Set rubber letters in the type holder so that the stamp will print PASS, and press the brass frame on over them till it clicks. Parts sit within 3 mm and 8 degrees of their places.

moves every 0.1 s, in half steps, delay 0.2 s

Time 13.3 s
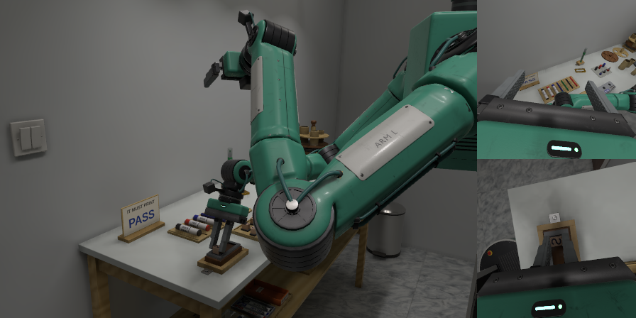C513 R487617482476589462416500554020e581574551 L497508482463539584592506538110e521547366

hold
R503500502500498500512
hold
R502500501
hold
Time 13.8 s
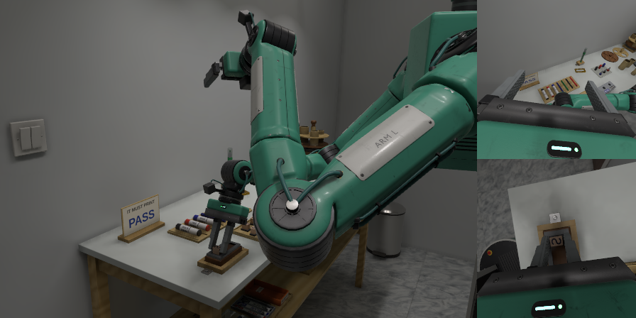C513 R487617482476589461415500553032e581574551 L497509482463539584592506538110e521547366

R502488501
R503472502
R509460508500506500500e501498506
R518460520500514500500
R527468531500526500500
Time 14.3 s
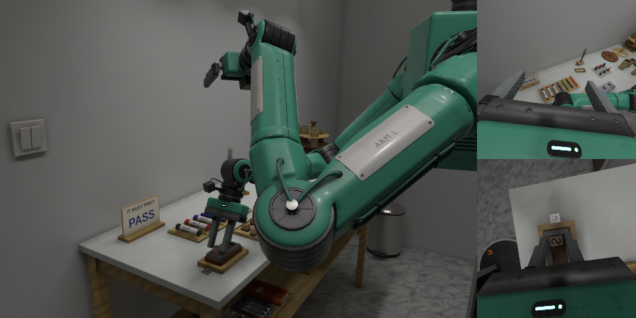C513 R487614482476589461415500553032e581574552 L497508482463539584592506538110e521547366

R535476541503542499500
R540482547503552499500
R541490550501558498500
R541494550499560497500e555530501
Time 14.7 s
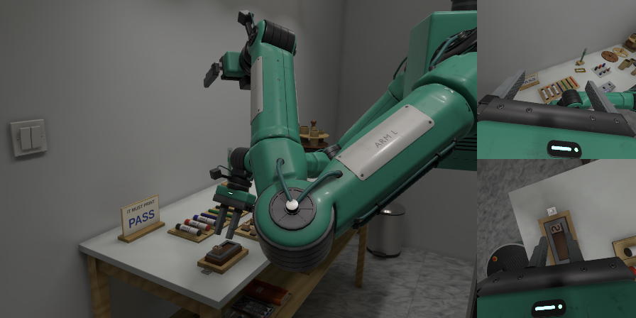C513 R493608489468590469430500572032e589577557 L497508482463539584592506538110e521547366

R541496550501560498500e549526500
R544498549502560497500e534506521
R543500551502560497500e516486547
R541500553499560497500e505474557
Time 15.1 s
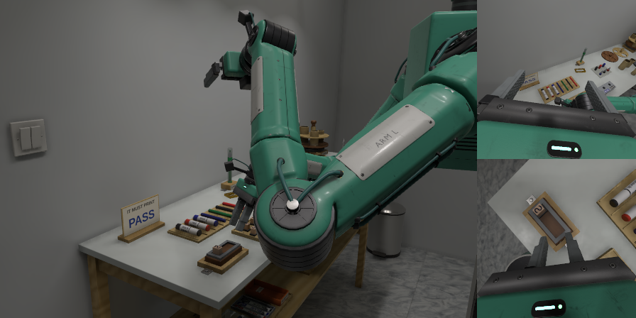C513 R501607499459590486467500594032e600582559 L497508482463539584592506538110e521547366

R541500553499560497500e498470557
R541500550499558497500e494466552
R540504552499558497500e490464549
R538506550499554497500e492468543
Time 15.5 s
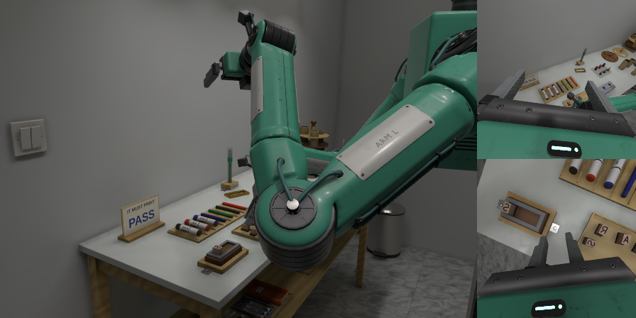C513 R510607510458591504510500599032e600576571 L497509482463539584592506538110e521547366

R535510548499546497500e498474535
R526512540499532497500e502480528
R515516527501516498500e502484521
R508514517500506500500e501490513
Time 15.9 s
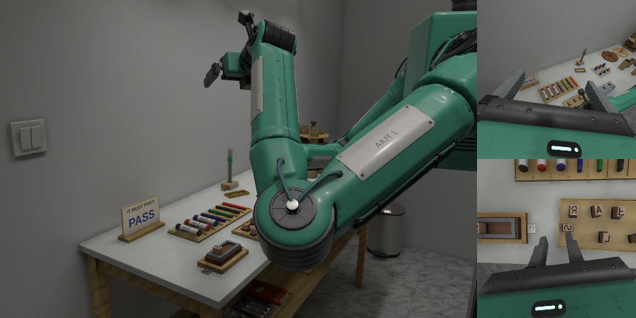C513 R517609520463591518545500589032e601570579 L497508482463539584592506538110e521547366

R503506507e498494506
hold
hold
hold
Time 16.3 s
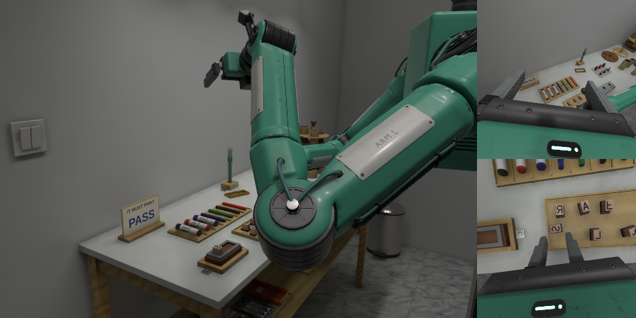C513 R518611524464591520549500587032e601569581 L497508482463539584592506538110e521547366

hold
R501498498
hold
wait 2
R492522504e487486505
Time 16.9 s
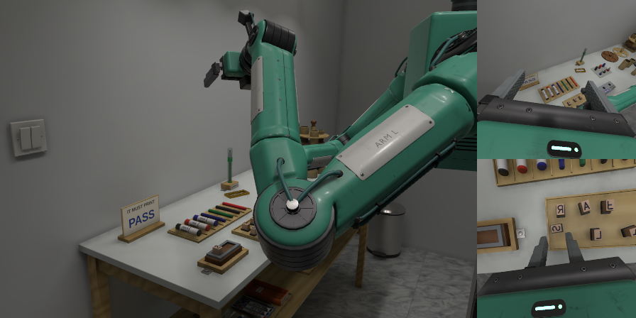C513 R518611523464591520549500587032e601569581 L497508482463539584592506538110e521547366

R483544510500502500500e482484505
R482546512e488494499
R487536508
R492524504500500500500
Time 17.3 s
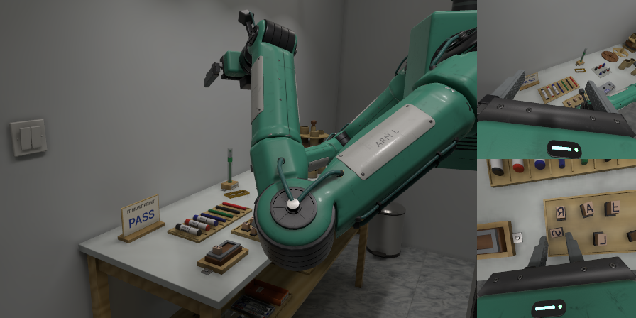C513 R515618525465591521550500587032e599567582 L497509482463539584592506538110e521547366

R496514502
hold
R502500501
R502498501500500500486
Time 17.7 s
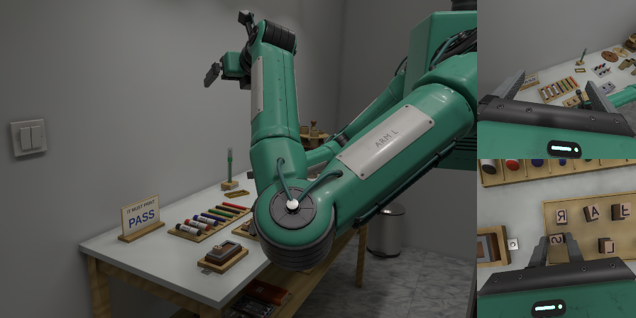C513 R513622526465591521550500586032e599568581 L497508482463539584592506538110e521547366

hold
hold
hold
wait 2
R501478498500500500495
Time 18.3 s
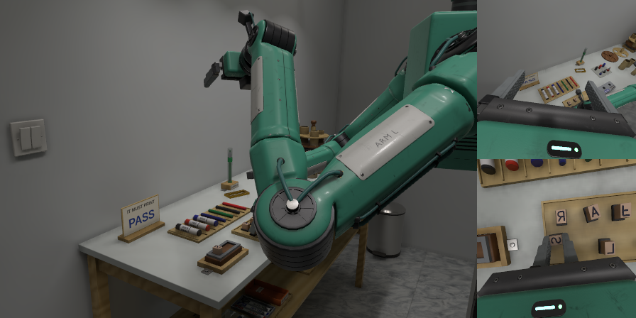C513 R513622526465591521550500586021e599568581 L497508482463539584592506538110e521547366

R501458498
R498448496500494500500
R497450491500488500500
R489454480500474500500
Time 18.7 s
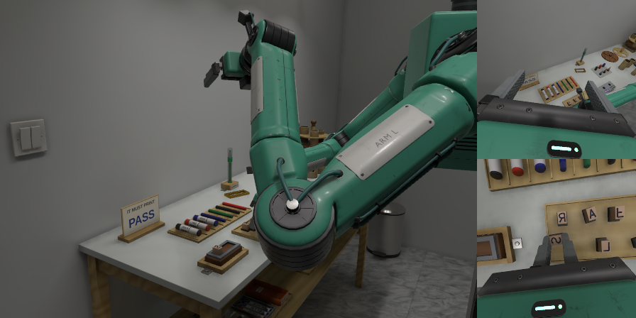C513 R513615525465591520549500587020e597566582 L497508482463539584592506538110e521547366

R484462470500460500500
R478472461499448502500
R476478454499444502500
R474482453499442502500
